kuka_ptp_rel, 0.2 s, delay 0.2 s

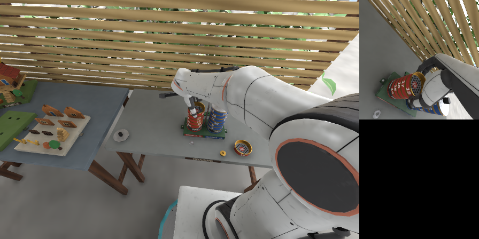R joints -28 0 121 -59 47 42, 556 146 188, 0 -27 -96, 100 0 0, 83, tips 22 13 177, 34 116 178, 9 118 178, -14 61 80, -31 59 72. Torso joints 475. Base. Camera 17 167 736, 63 8 -77, 12 -99 0

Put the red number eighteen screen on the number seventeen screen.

GRIP(88.8)
SET_thumb({thumb_x -0.1, thumb_y -1.2, thumb_z 0.0})
SET_index({index_x -0.1, index_y 1.2, index_z 0.0})
SET_middle({middle_x -0.1, middle_y 2.0, middle_z 0.2})
